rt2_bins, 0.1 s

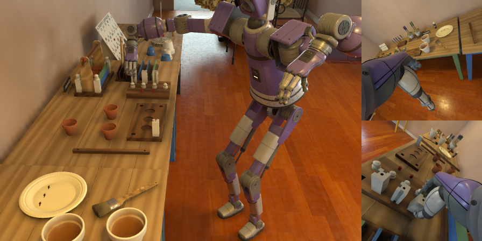R 397 -574 897, 0 0 -100, 57 82 0, 44, tips 15 17 124, 21 76 125, 4 77 125, -12 77 122. L 343 442 1192, 0 0 -100, -100 0 0, 96, tips 15 12 123, 21 -106 124, 4 -106 125, -13 -107 122. Base. Camera 1138 1028 1663, -47 -71 -53, -84 54 1

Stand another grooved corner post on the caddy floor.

0 128 128 128 128 128 128 138 128 128 128 128 128 128 128 128 128 128 128 128 128 128 128 128 128 128 0 128 128 128 128 128 128 128 128 128 128 128 128 128 128 128
